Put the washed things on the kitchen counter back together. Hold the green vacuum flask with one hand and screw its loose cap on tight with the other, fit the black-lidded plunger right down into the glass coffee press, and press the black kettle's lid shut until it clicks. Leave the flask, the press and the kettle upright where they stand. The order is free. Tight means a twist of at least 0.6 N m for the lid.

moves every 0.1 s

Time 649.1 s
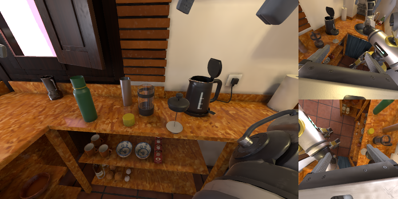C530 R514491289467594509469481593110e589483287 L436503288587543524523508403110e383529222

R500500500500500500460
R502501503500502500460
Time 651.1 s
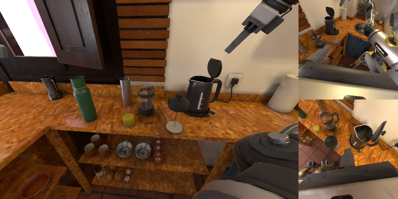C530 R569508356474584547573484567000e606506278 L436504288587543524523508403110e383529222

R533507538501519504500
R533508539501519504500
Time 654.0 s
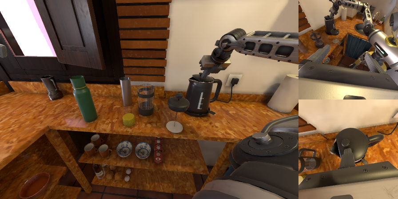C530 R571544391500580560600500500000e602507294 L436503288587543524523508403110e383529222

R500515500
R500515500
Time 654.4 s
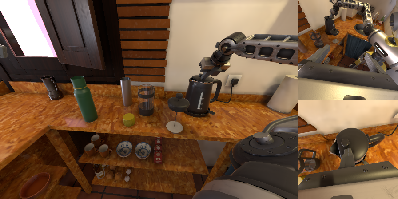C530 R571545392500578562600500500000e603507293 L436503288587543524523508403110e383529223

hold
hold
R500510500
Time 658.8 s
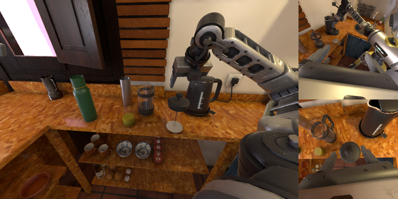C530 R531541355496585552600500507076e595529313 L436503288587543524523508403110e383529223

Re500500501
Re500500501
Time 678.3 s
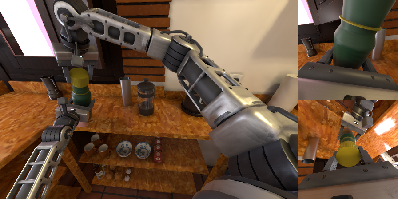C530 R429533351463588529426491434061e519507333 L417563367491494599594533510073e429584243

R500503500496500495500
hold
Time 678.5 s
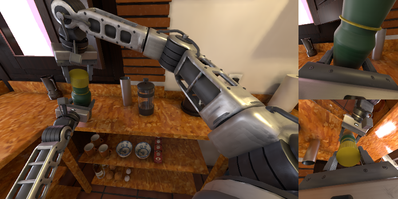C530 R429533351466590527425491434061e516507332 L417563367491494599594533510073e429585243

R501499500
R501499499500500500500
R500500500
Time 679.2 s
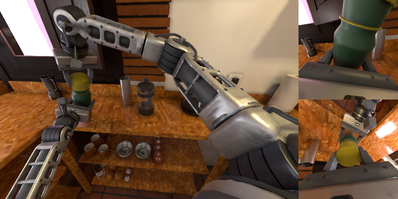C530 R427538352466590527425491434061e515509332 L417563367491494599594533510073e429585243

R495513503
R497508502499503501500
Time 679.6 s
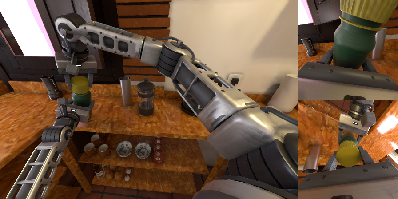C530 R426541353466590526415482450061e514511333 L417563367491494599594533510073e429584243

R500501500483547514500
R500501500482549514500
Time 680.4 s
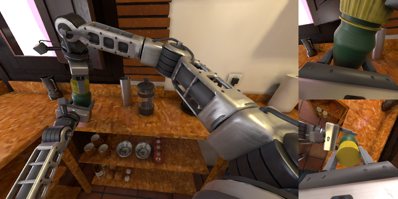C530 R426541353465590527460460583061e514512333 L417563367491494599594534510073e429585243

R501502500481549514500
R501502500481549514500
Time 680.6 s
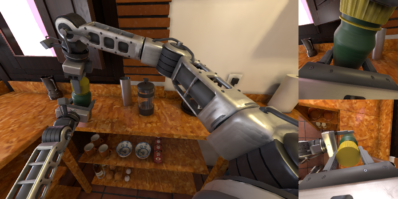C530 R426541353465590527496470595061e514511333 L417563367491494599594534510073e429585243

R501502500481549514500
R501502500481549514500
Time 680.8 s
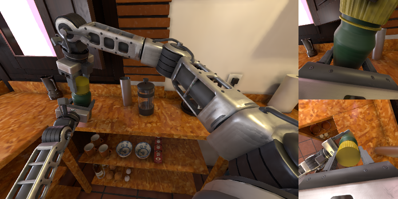C530 R426541353465590527533485593061e514512333 L417563367491494599594534510073e429585243

R501502500481549513500
R501502500481549513500
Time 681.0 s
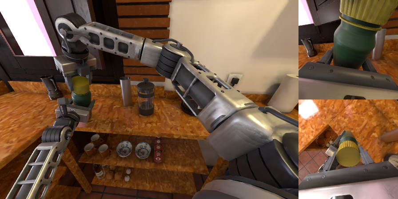C530 R426541353465590527564502577061e514512333 L417563367492494599594533510073e429585243

R501502499481549514500
R501502499481549514500
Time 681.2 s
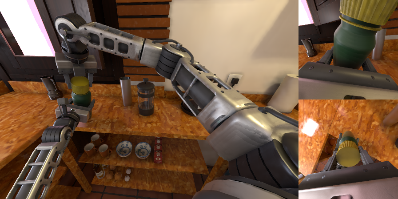C530 R426541353465590527586519548061e514512333 L417563367492493599594534510073e429585243

R501502499481548514500
R500502499481548514500
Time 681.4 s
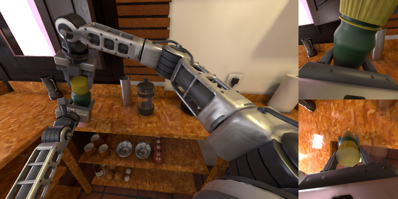C530 R426541353465590527594532513061e514513333 L417563367492493599594534510073e429585243

R501502499480549514500
R501502499480549514500
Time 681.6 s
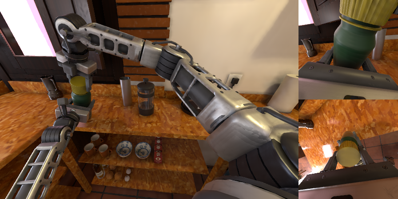C530 R426541353465590527590540484061e514513333 L417563367492494599594533510073e429585243

R501501499481549514500
R500501499482545513500
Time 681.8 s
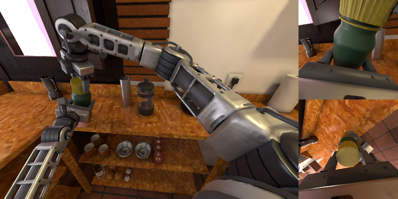C530 R426541353466590527569544443061e514514333 L417563367493494600594533509073e428584243

R499501499488530509500
R500500501495513504500
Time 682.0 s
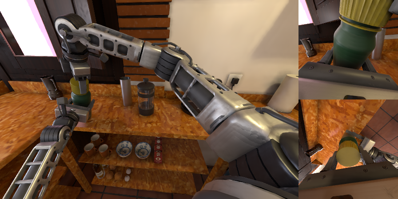C530 R426541353466590527557543430061e513514333 L417563367493494600594533509071e428584243

L501500500501499500460
L500498500501499500490
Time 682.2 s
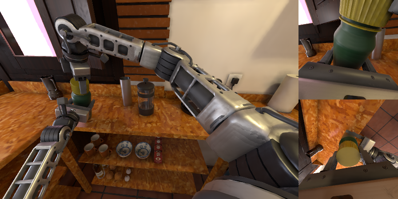C530 R426541353466590527556543429061e513514333 L417563367493494600594533509071e427584243

L499498500501498500490
L499498500501498500490
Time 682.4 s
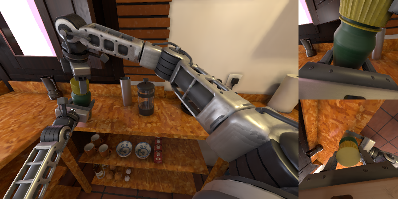C530 R426541353466590527556543429061e514514333 L417563367493494600594533509071e428584243

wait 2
R500501500
R500502500498503501500
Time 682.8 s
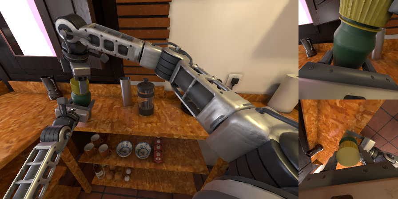C530 R426541353466590527556543429061e514514333 L417563367493494600594534509071e428584243

R500502500496508502500
R499501500495513504500
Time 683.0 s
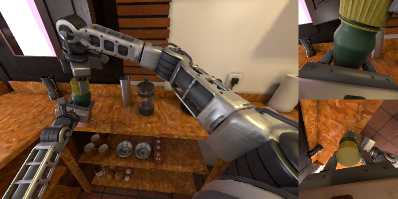C530 R426542353466590527555542428061e514515333 L417563367493495600594534508071e427584243

R499500499495511503500 L499497499502497499500
R500500500
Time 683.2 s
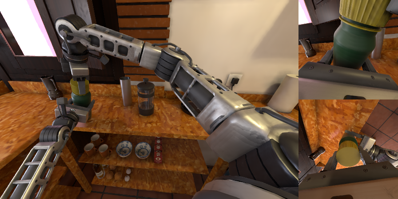C530 R426542353466590527548541422061e513515333 L417563367494495600594534507071e426584242

R500500500498504501500 L500497500
hold
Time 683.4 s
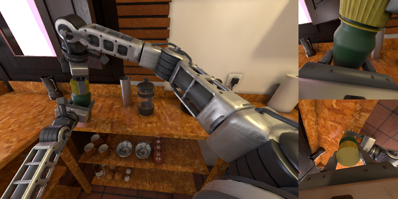C530 R426542353466590527548541422061e513515333 L417563367494495600594534508071e427584243

R500501500499503501519
hold
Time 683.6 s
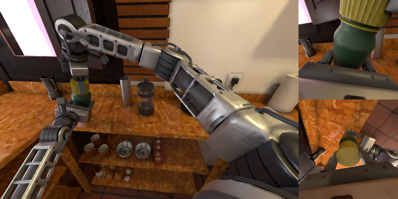C530 R426542353466590527547541422061e513515333 L417563367494495600594533508071e427584243

hold
R500499500499502501500
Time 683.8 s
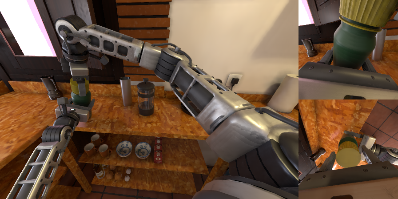C530 R426542353466590527546541421080e513515333 L417563367491493599594533511071e430585243

R500498499
R502493497
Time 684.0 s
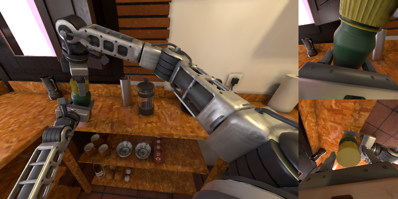C530 R426542353466590527545541420080e513515333 L417563367491493599594533511071e430585243

R506486495500500500530
R514476491e511486500 L499499502498501499500e499497503
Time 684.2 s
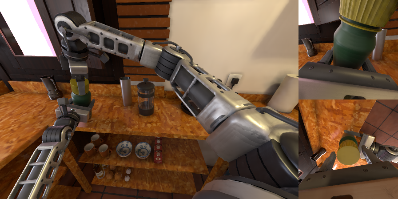C530 R427539352466590527545541420084e514513333 L417563367491493599594533511071e430585243

R523470486 L497500505497501497500e501494506
R532469480 L496500510495500493500e501490511
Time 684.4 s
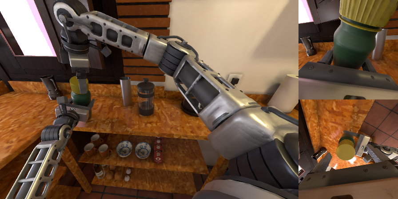C530 R432533349466590527545541420110e518510333 L416563368492496600595531509071e430584244

R537473474 L495502513493500491500e501486514
R538476470 L493502515492500490500
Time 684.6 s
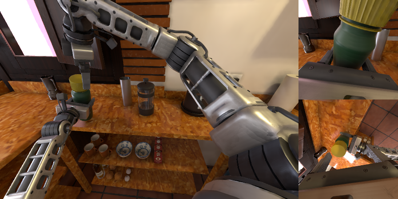C530 R437528346466590527545541421110e524507334 L415563370491500600596526509071e430581247

R535478469 L493503515491500489500
R527484475 L493504515491500489500
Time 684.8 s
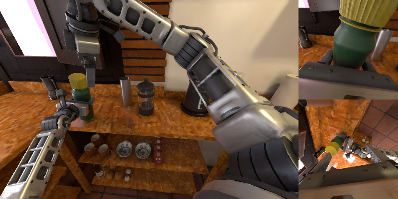C530 R447522338465590527545541421110e529505334 L413565375492509599598517506071e430577251

R517490484 L494505514492500489500e493477514
R507496492 L494508512492500490500e490477511
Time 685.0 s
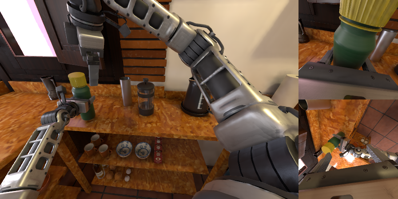C530 R451520334466590527545541421110e532504334 L412566378493516599599509505071e429571254

R502499497 L495510509493500491500e491479509
L497510505495500494500e494486505
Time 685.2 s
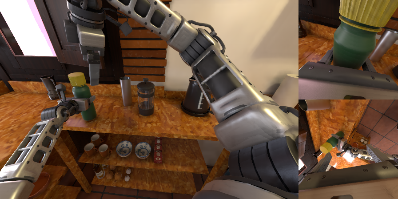C530 R451519333466590527545541420110e532504334 L411568380495522597600503505071e427567256

L498508502e495493502
L499505500499500499500e496497500
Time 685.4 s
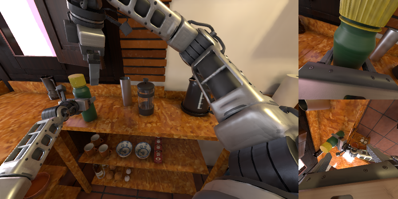C530 R451519333466590527545541420110e532504334 L411570381495524597600501505071e426565256

L500503499e497499499
Le498500499
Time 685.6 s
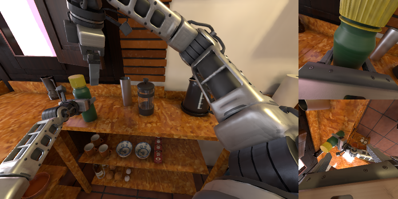C530 R451520333466590527545541420110e532504334 L411571381495524597600500505071e425565256

L500502500500500500539
hold
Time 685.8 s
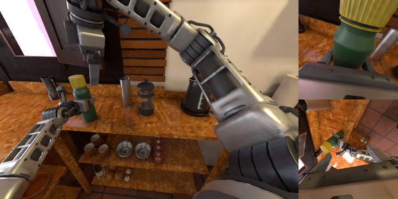C530 R451520333466590527545541420110e532504334 L411571381495524597600500505075e425565256

hold
hold
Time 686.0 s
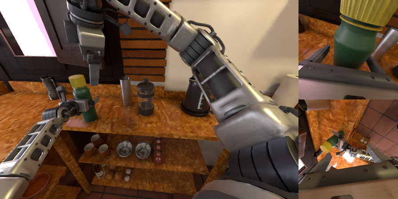C530 R451520333466590527545541420110e532504334 L411571381495524597600500505110e425564256

L500500499
L501499494
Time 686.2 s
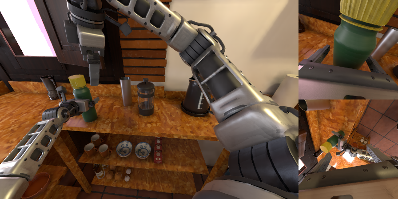C530 R451520333466590527545541420110e532504334 L411571381495524597600500505110e425565256

L501497487
L501494476
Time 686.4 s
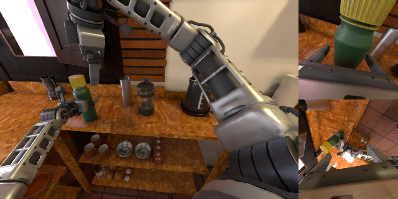C530 R451520333466590527545541420110e532504334 L411571378495524597600500505110e424568254

L502489465
L502485458
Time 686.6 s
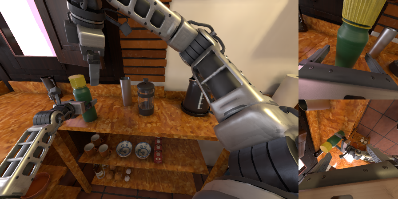C530 R451520333466590527545541420110e532504334 L411568371495524597600500505110e422575249

L502481456
L502478456
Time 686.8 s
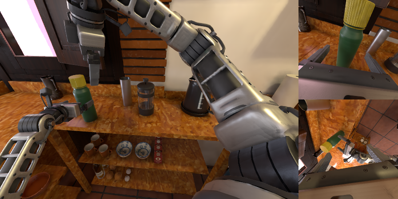C530 R451520333466590527545541420110e532504334 L412566364495524597600500505110e420581242

L502477458
L502482468
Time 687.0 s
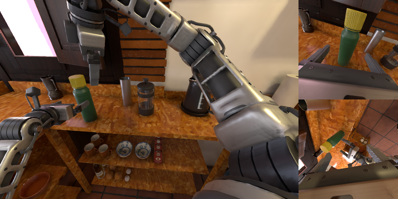C530 R451520333466590527545541420110e532504334 L412560352495524597600500505110e418584237

L502488480
L501494491
